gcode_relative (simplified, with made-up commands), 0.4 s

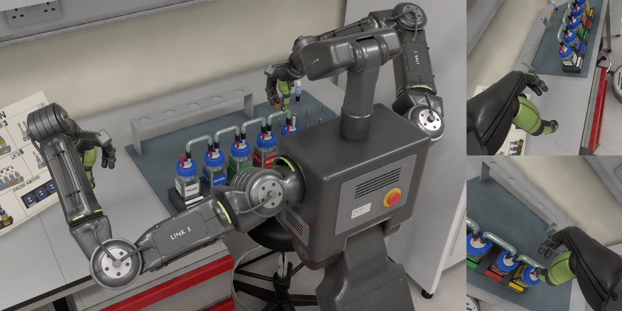R 403 -65 246, -1 -3 -100, 100 2 -1, 26, tips 15 26 125, 24 66 125, 6 67 125, -10 41 57, -22 40 52. L 309 478 281, -1 1 -100, -70 72 1, 60, tips 15 -9 124, 24 -85 125, 6 -85 126, -10 -40 66, -22 -40 59. Base. Camera -669 663 1038, 70 -38 -60, -49 -87 -2

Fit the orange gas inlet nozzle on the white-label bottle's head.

T1 G91 G1 X81.1 Y-52.3 Z-33.5 A0.6 B-0.4 C-0.5 S29.3
T1 M100 (thumb) 0.0 1.2 -0.1
T1 M100 (ring) 0.1 1.2 4.4
T1 M100 (little) -0.2 0.6 3.5
T2 G91 G1 X0.3 Y-1.0 Z0.3
